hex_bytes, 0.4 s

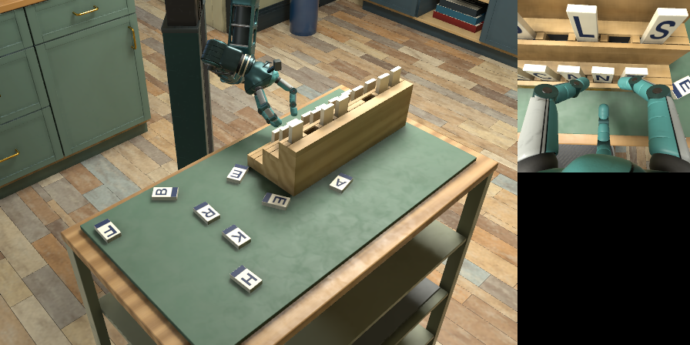R 62 840 1262, 49 70 -52, -87 35 -36, 51, tips 0 -34 152, 29 17 153, -29 17 153. Base. Camera 1776, 0 63 78, 100 0 0

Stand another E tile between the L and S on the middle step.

86B58164382292C603A78800800800800800800800800800800800800
